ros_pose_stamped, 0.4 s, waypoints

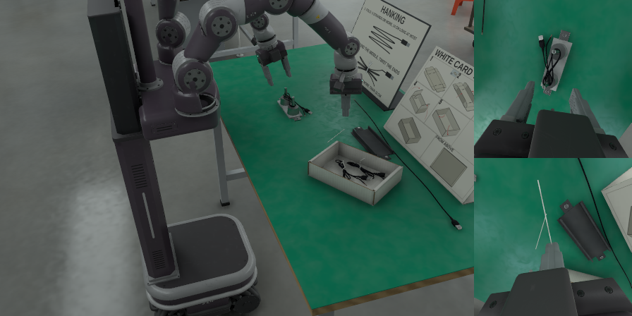R 529 -212 97, 6 -1 -100, 88 -47 5, 0. L 399 57 123, 25 -9 -96, -96 -9 -25, 62. Base. Camera -88 -1404 838, 17 81 -56, 97 -25 -7
right_pose: {position: {x: 0.5293, y: -0.2119, z: 0.0971}, orientation: {x: 0.857, y: 0.514, z: 0.023, w: 0.018}}
right_gripper: {position: 0.0000}
left_pose: {position: {x: 0.3991, y: 0.0572, z: 0.1231}, orientation: {x: -0.729, y: 0.671, z: -0.126, w: 0.052}}
left_gripper: {position: 0.0621}
base: {forward: 0.0000, left: 0.0000, turn_left: 0.000}

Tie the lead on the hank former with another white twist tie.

right_pose: {position: {x: 0.5404, y: -0.1133, z: 0.0963}, orientation: {x: 0.616, y: 0.787, z: 0.034, w: 0.027}}
left_pose: {position: {x: 0.3747, y: 0.0519, z: 0.0980}, orientation: {x: -0.439, y: 0.856, z: -0.210, w: 0.174}}
left_gripper: {position: 0.0732}
base: {forward: -0.0001, left: 0.0000, turn_left: 0.000}
